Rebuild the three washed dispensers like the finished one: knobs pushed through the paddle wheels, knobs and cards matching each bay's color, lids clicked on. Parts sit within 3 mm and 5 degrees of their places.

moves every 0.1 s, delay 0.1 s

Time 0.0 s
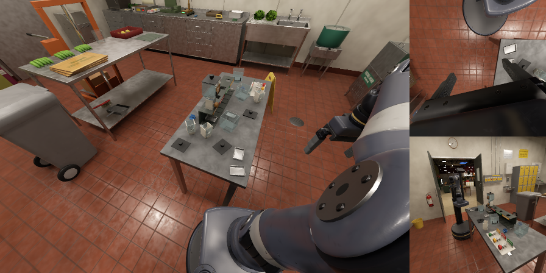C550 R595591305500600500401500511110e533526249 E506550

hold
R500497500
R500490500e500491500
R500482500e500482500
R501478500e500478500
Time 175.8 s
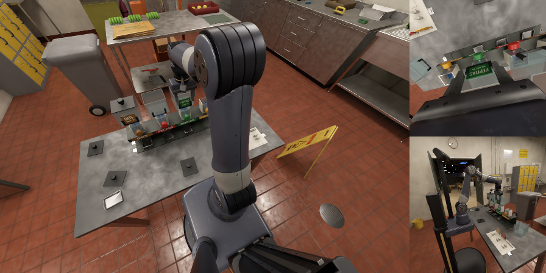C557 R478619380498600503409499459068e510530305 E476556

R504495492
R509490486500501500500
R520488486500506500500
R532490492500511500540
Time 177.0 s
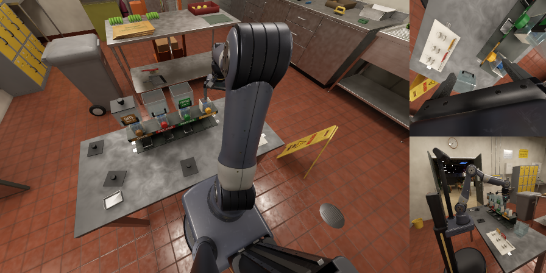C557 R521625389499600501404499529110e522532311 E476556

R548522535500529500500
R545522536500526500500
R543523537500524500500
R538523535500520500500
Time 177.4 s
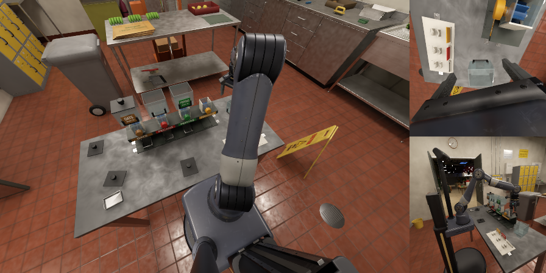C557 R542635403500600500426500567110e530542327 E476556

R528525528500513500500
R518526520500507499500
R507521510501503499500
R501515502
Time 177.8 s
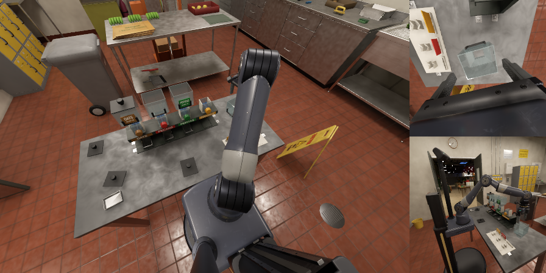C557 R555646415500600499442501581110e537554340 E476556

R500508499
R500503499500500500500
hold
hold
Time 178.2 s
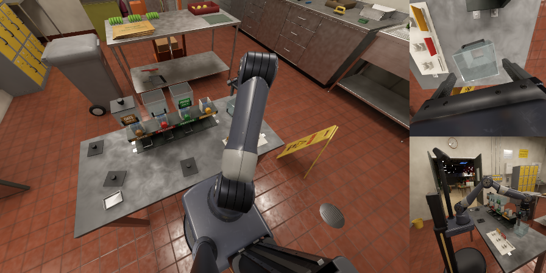C557 R556651416500600499442500582110e538556342 E476556

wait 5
R499499498
hold
hold
hold
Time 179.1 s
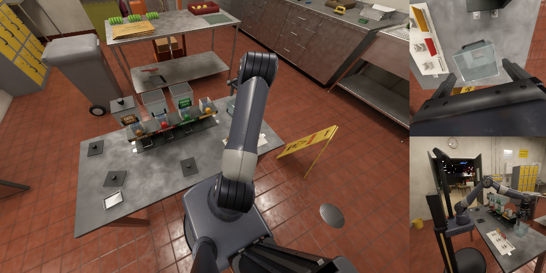C557 R555650416500600499442500582110e538556341 E476556

R500506499
R501513499
R501520499
R500522499
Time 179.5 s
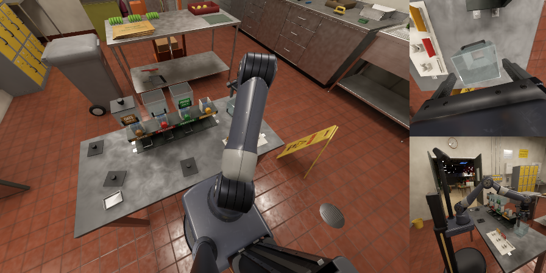C557 R556654416500600499442501582110e538557342 E476556

R500519499
R500513499
R500506498
hold
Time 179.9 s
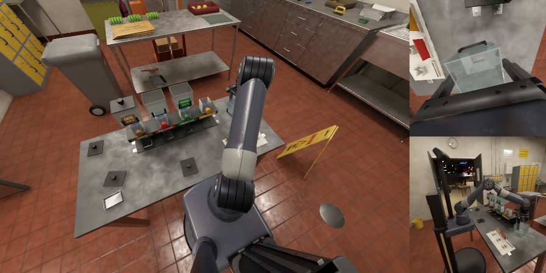C557 R556662416500600499442501582110e539561345 E476556

R500499499
R500499500500500500486
hold
hold
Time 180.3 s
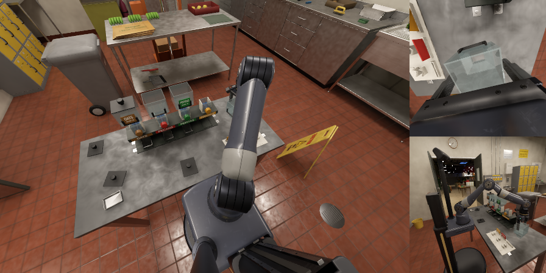C557 R556662416500600499442501582104e539561345 E476556

hold
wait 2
R500490499500499500500
R499479499500497500500
R495464500500491501500
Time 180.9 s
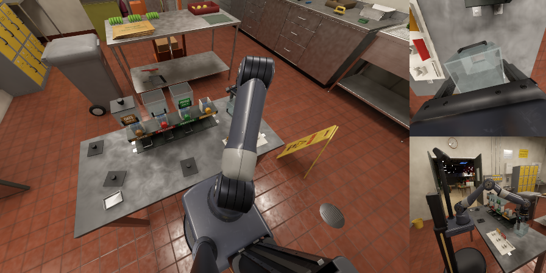C557 R555661416500600499442501581100e539560345 E476556

R489452501500484502500
R481444500500477502500
R474442498500472502500
R468444496500468502500
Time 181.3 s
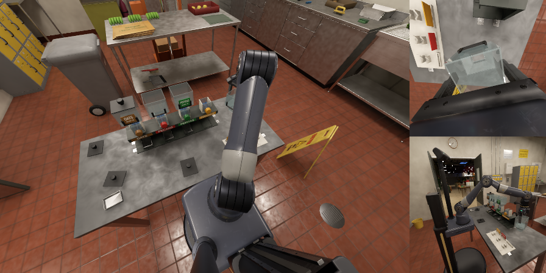C557 R549639416498600499422499562100e534552338 E476556

R465448494499467503500
R461450492498467503500
R458453490498467502500
R454458488498467502500
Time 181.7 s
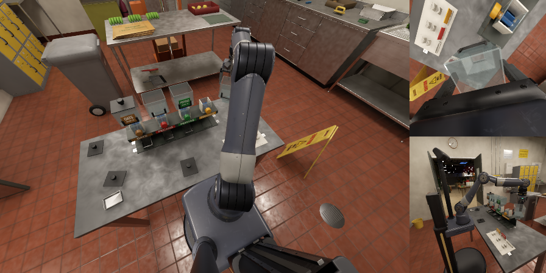C557 R536620415495600496403496524100e529547334 E476556

R452463487498469502500
R453471486498473502500
R455481486498477501500
R465498488498482501500
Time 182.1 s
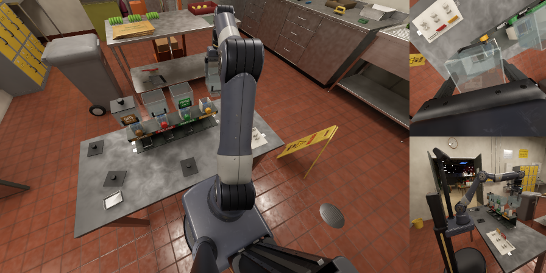C557 R516604410495599491403494478100e521544331 E476556

R477511492499488501500
R490516496500494501500
R497514498
R501508498500500500500
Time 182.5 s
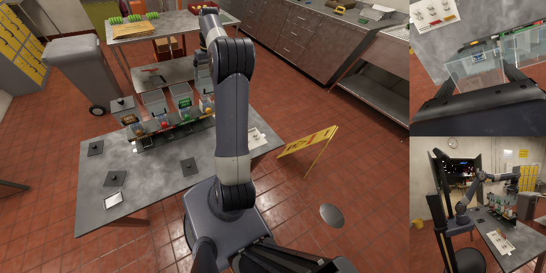C557 R505607407497599489409492460100e516544330 E476556

R501502499
hold
hold
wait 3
R500503499
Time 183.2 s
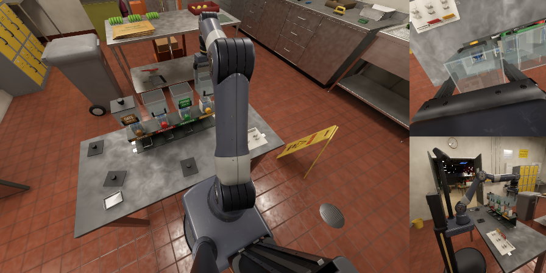C557 R505609407497599489409492460100e516544330 E476556

R499507500499500499500
R499507500
R500505500
R501502501
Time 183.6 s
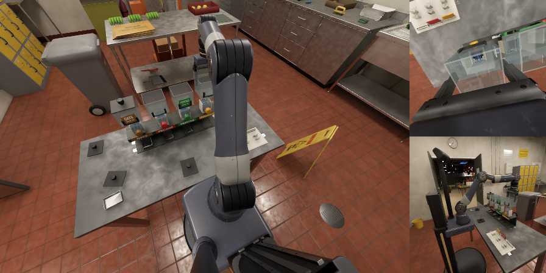C557 R504612407498599488409493460100e515545331 E476556

R502500503501501500500
R501501500503501499500
R500504494506500498500
R498505489508500498500
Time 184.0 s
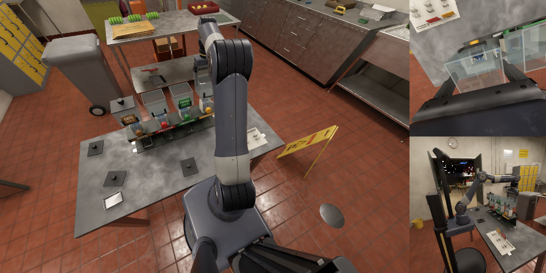C557 R504613408498600490408495460100e515545331 E476556

R498505488508500499500
R499503492505500500500
R501501497502500500500
hold
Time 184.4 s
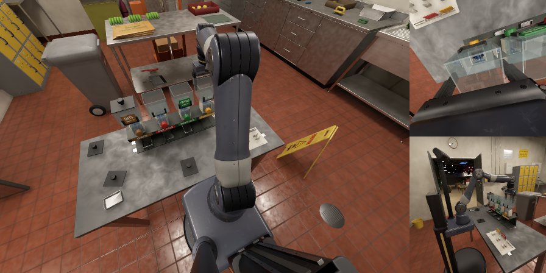C557 R504615404500600500408500460100e515539323 E476556

hold
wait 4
R501499500
hold
hold
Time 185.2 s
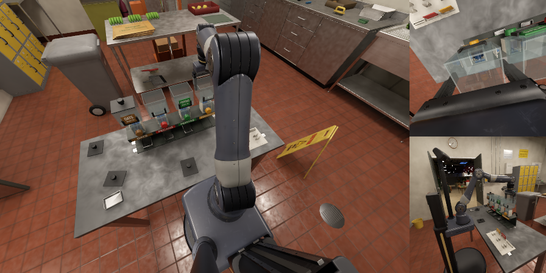C557 R504615405500600499408500460100e515539323 E476556

hold
R501500499500500500510
hold
hold
hold
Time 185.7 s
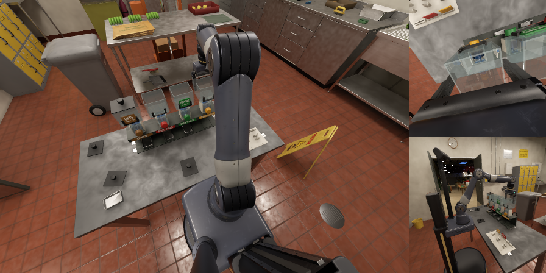C557 R504616405500600499408499460110e515539323 E476556

R500494499
R501484499
R502475498
R504469496
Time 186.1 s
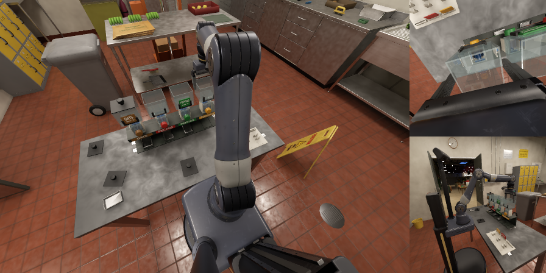C557 R504611405500600499408500460110e516538322 E476556

R512473487500500500462
R527485473
R537502462
R540520459501500500500
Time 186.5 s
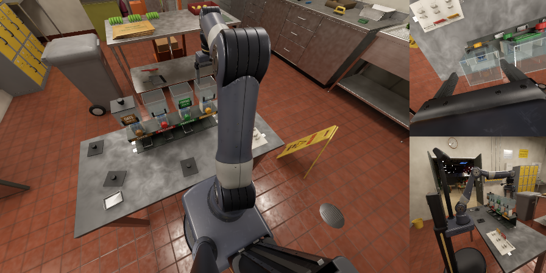C557 R512603397500600500408500460091e520532311 E476556

R537535462
R533544466
R529550470500500500500
R525553473501500500500
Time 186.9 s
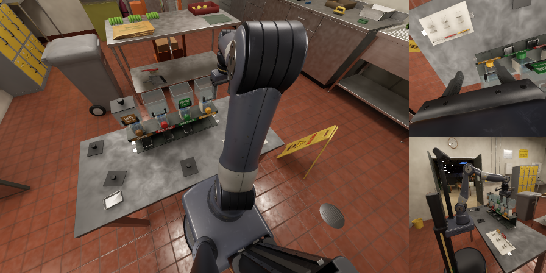C557 R525616382499600500408500460072e523528303 E476556

R523555476
R521557478
R521558481501500500500
R521558482
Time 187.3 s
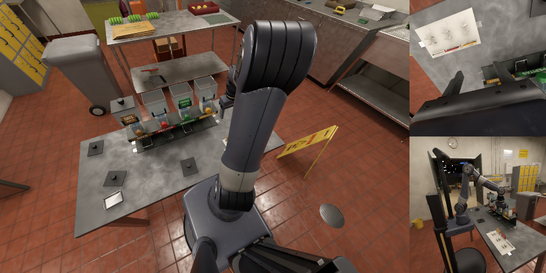C557 R534640372499600501408500460072e526529305 E476556

R521553484
R518544489
R512535493
R505523498501500500500
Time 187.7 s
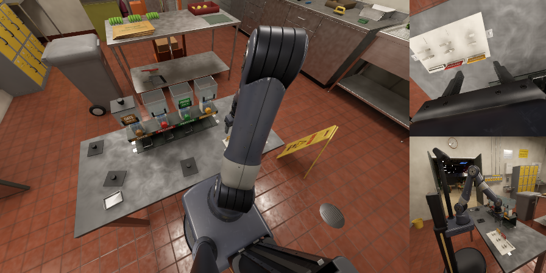C557 R543663365499600502408500460072e532535316 E476556

R501513499
hold
R500501500
hold
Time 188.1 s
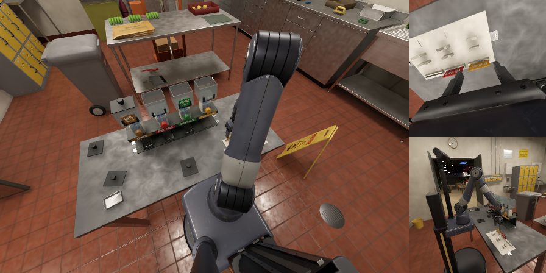C557 R544670364499600503408500460072e534538321 E476556

hold
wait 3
R500509499
R499518499500500500497
R500521500
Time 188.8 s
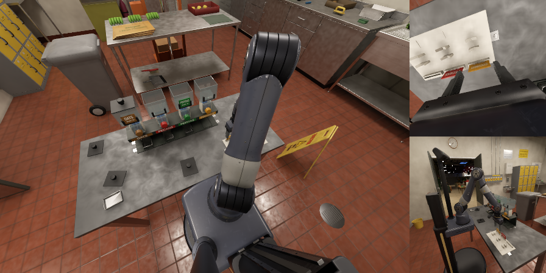C557 R544672364499600503408500460072e534539323 E476556

R500517500
R500509500
R500503499500500500500
R500500499
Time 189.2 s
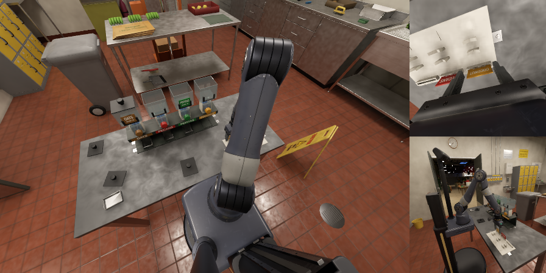C557 R544678364499600503408500460069e536543328 E476556

R500499499500500500489
hold
hold
hold
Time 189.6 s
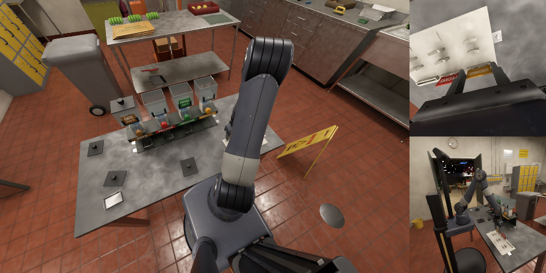C557 R544678364499600503408500460060e536543328 E476556

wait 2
R500491500
R500480500
R496467502500500501500
R491458506499500501500
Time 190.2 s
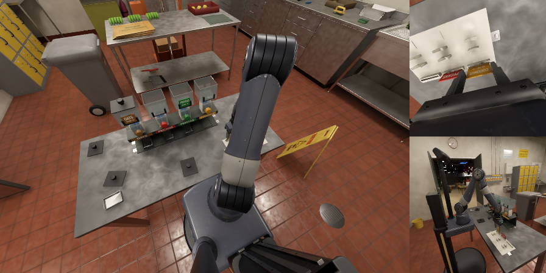C557 R544672364499600503408500460060e535541325 E476556

R484452511499500501500
R478449515499500502500
R474448516499500502500
R472447517499500502500
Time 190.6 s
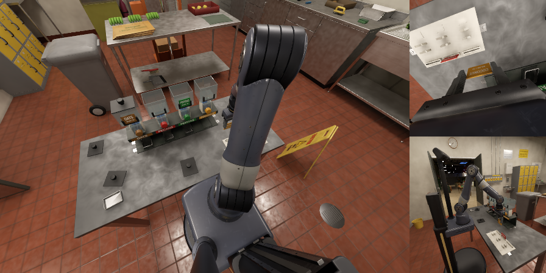C557 R536651370496600501408497460060e529533313 E476556

R473447516498500503500
R474447515498500503500
R475446515499500503500
R475446514499500503500
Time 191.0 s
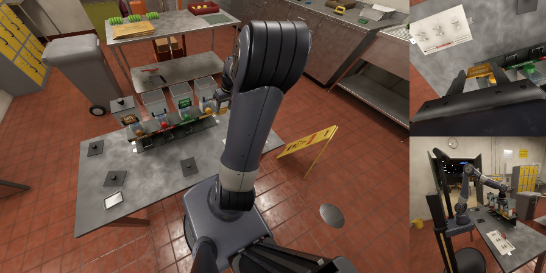C557 R525629377493600499409494460060e525529305 E476556

R476448514
R476453516499500502500
R479469519499500502500
R483487520
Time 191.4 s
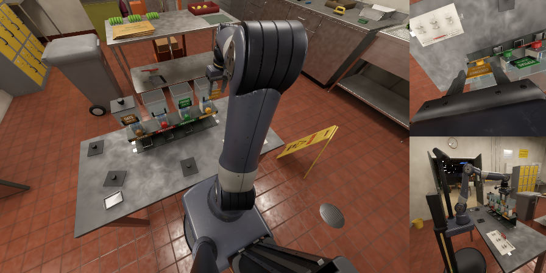C557 R514607384490600498409490460060e522528303 E476556

R489500518
R494505512
R498505506
hold
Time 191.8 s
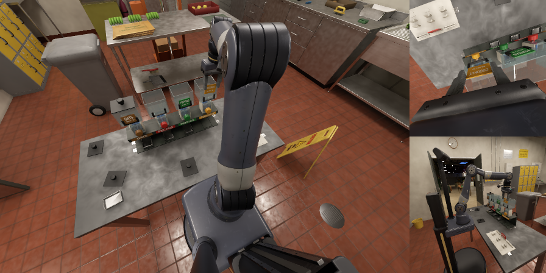C557 R510607391490599498409490460060e521531309 E476556

hold
hold
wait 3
R499504502500500501500
R499508504500499502500
